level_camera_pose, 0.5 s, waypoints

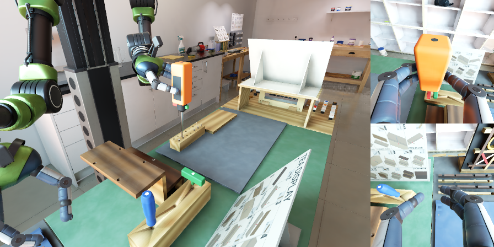R -223 286 203, 58 73 -36, -53 0 -85, 31, tips 0 -24 146, 12 23 147, -12 24 147. L -15 156 509, 77 41 -49, -55 1 -84, 35, tips 0 24 144, 12 -27 146, -12 -27 146. Base. Camera 534, -1 46 89, 100 1 0
R444572301558573464447500415031t500500500i500500500m500500500 L496539377577541451445501416035t500500500i500500500m500500500 B500500500

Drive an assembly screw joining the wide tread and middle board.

R435577299576548457471465411031t500499500i500501500 L504534420586540469466501406020t500461479i500537484m500538483
